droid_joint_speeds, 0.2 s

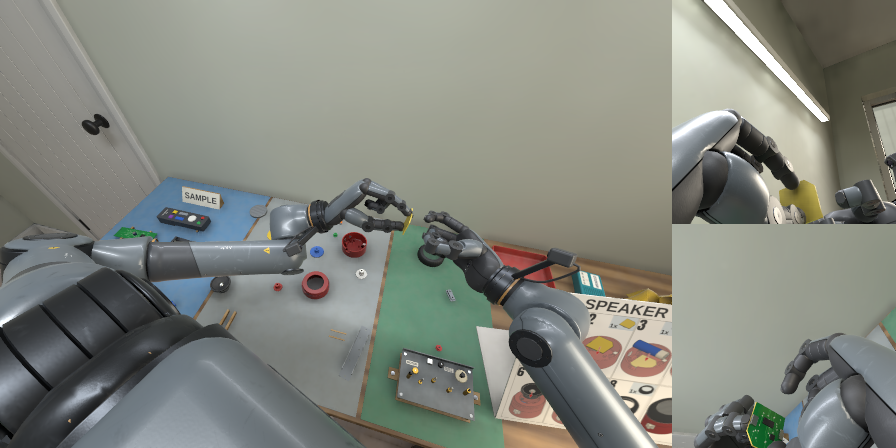R joints 19 37 -43 125 65 -25 92, 466 107 1147, -26 95 17, 87 30 -39, 26, tips 17 17 108, 27 75 109, 6 44 74, -13 40 66. L joints -9 69 -28 123 29 41 53, 459 149 1157, 28 -94 -19, -50 3 -87, 6, tips 16 -30 124, 25 -61 125, 6 -44 65, -13 -41 58. Torso joints 762. Base. Camera 115 46 1515, 55 38 -74, 57 -82 0

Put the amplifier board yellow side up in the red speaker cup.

[0.20, 0.57, 0.19, 0.12, 0.21, -0.21, -0.31, 0.73, 0.000, 0.000, 0.000, 0.000, 0.000, 0.000, 0.000, 0.000, 0.000, 0.000, 0.000, 0.000, -0.37, 0.26, 0.33, 0.05, 0.14, -0.15, 0.06, 1.00, 0.000, 0.000, 0.000, 0.000, 0.000, 0.000, 0.000, 0.000, 0.000, 0.000, 0.000, 0.000, 0.000, 0.000, 0.000, 0.00]
